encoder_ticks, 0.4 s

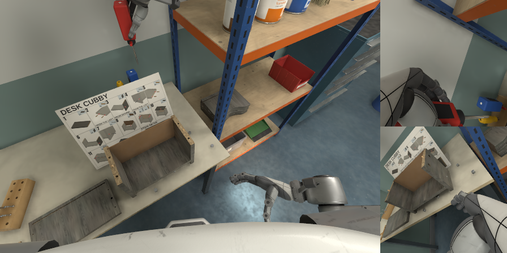R joints 5 82 -81 128 8 12 111, 224 -194 956, -45 84 -29, 84 29 -45, 104, tips 6 -39 116, 25 142 112, 7 142 113, -12 143 109. L joints 106 36 -95 67 -111 85 -129, 750 138 1253, -9 50 -86, -99 -14 2, 35, tips 14 -24 134, 25 -74 135, 6 -76 135, -11 -76 131. Torso joints 882. Base. Head -5 56. Camera 127 -9 1568, 56 -5 -83, -9 -100 0
2105,2984,1127,3507,2141,2186,3309,104,6,-39,116,25,142,112,7,142,113,-12,143,109,3251,2453,963,2811,788,3019,580,35,14,-24,134,25,-74,135,6,-76,135,-11,-76,131,882,0,0,2048,1990,2684

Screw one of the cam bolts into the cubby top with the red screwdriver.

2102,2983,1129,3510,2140,2181,3308,104,6,-39,115,25,142,112,7,143,112,-12,143,108,3252,2457,963,2816,788,3019,581,20,22,-82,102,21,-40,120,5,-55,127,-11,-67,129,882,-3,2,2059,1990,2684
